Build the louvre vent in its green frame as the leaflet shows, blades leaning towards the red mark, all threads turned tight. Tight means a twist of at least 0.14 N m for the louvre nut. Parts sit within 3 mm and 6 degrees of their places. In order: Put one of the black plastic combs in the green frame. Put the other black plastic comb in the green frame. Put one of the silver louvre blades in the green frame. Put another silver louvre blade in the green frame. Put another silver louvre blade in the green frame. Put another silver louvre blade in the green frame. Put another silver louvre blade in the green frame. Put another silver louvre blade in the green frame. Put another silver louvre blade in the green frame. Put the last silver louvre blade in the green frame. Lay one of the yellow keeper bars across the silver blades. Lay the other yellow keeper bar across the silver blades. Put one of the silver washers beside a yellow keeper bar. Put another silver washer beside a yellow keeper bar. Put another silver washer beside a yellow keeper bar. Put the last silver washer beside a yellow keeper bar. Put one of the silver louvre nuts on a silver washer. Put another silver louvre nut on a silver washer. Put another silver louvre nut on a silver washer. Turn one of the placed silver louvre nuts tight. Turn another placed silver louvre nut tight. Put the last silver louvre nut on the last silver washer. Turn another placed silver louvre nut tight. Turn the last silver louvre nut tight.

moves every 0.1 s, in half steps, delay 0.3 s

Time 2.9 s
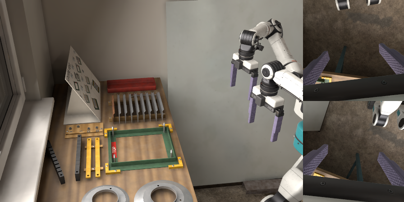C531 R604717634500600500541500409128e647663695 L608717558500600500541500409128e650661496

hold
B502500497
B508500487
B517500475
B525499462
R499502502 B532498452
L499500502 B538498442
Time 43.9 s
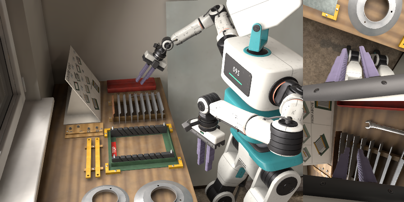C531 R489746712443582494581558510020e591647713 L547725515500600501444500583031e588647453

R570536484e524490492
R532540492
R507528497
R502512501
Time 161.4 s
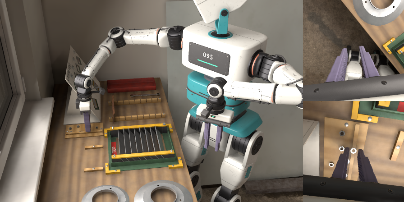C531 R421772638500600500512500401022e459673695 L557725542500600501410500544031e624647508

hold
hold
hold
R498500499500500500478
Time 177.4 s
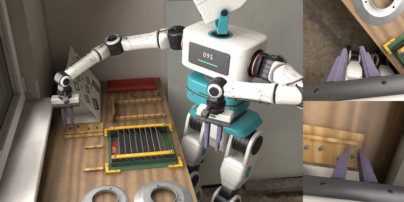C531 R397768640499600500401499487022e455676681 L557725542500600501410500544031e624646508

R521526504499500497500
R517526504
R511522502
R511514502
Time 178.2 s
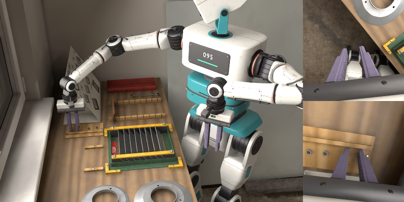C531 R403775641500600500401500488022e456678684 L557725542500600501410500544031e624646508

R505476503
R489464498
R479468496
R481480497
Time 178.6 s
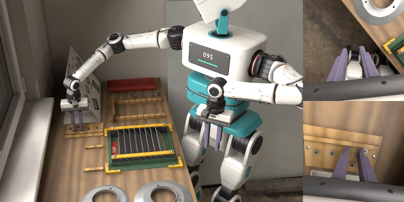C531 R407773642500600500401500488022e457676689 L557725542500600501410500544031e624647508

R491492499
hold
hold
R491512499
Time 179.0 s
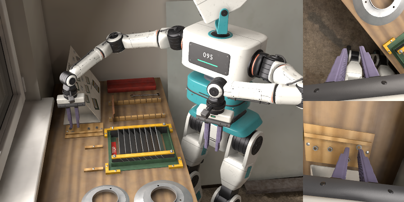C531 R403768642501600500401501488022e457675687 L557725542500600501410500544031e624647508

R485522497501502503500
R486526496
R489526498
R494522498
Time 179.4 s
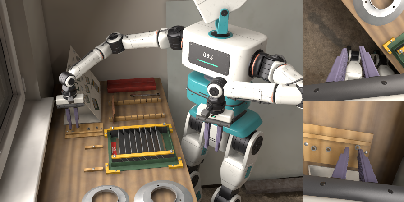C531 R402770641500600500401500489022e456677685 L557725542500600501410500544031e624646508

R498516499
R499508502
hold
hold
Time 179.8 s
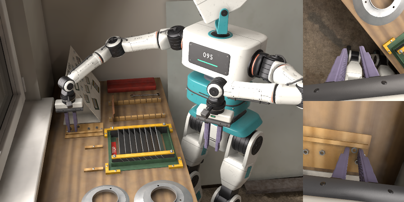C531 R400775641500600500401500489022e456679682 L557725542500600501410500544031e624646508

R500502500500498500478
hold
R500502500500500500500
hold
hold
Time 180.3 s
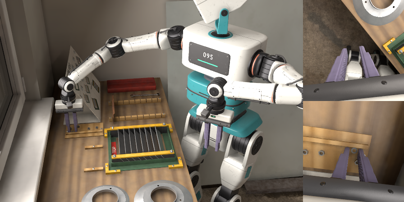C531 R400775641500600500401500489022e456679682 L557725542500600501410500544031e624647508

hold
R498500499
R498490499e497488501
R500474500
R500454500
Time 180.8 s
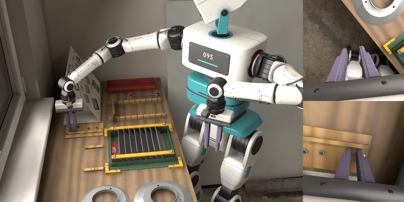C531 R400775641500600500401500488015e456680682 L557725542500600501410500544031e624647508

R502442501
R516430498
R537428495
R569452492
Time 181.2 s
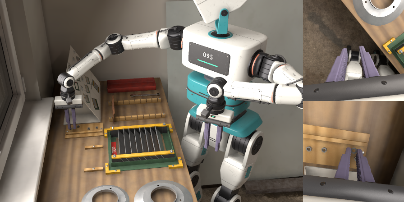C531 R400766641499600500401499489015e456675685 L557725542500600501410500544031e624647508

R597484489
R613498487
R616500487
R615502488
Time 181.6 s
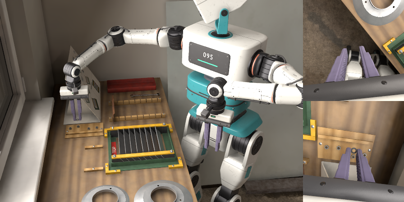C531 R414756639498600500401498488015e459669697 L557725542500600501410500544031e624647508

R612502489
R599502490
R580504490
R549514494
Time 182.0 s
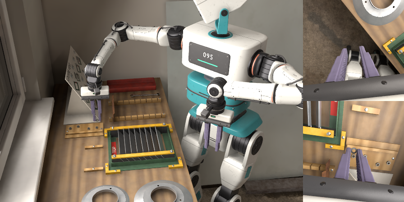C531 R439756637498600500401498488015e463668706 L557725542500600501410500544031e624647508

R523520498
R507514497
R501506498
hold
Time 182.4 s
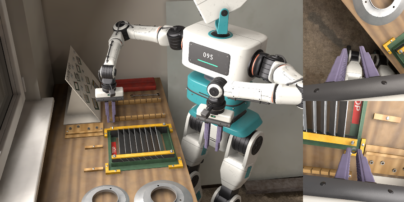C531 R451758636499600500401499489015e464668706 L557725542500600501410500544031e624647508

hold
R503502492
R503504485
R501510487e491500485
R503514492
